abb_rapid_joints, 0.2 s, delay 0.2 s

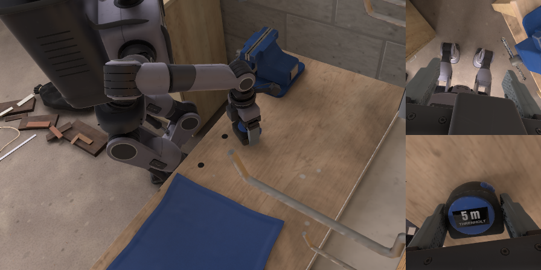R joints 7 128 -17 117 -58 68 -4, 316 -451 33, 0 0 -100, 27 -96 0, 76. L joints 133 3 -102 70 134 -97 65, 404 -3 204, 0 0 -100, 0 -100 0, 94. Torso joints 260. Camera 195 -1254 974, 0 66 -75, 98 -16 -14
T_ROB_R: MoveAbsJ [7.1,128.2,-17.3,116.7,-57.7,67.7,-4.1], vmax, fine, tool0;
T_ROB_R: g_MoveTo 75.6;
T_ROB_L: MoveAbsJ [133.5,3.1,-102.3,69.9,133.7,-97.2,64.8], vmax, fine, tool0;
T_ROB_L: g_MoveTo 94.0;
Set_torso [260.4];

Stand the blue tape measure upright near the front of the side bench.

T_ROB_R: MoveAbsJ [5.9,127.2,-18.7,118.2,-60.3,64.4,-2.6], vmax, fine, tool0;
T_ROB_R: g_MoveTo 65.5;
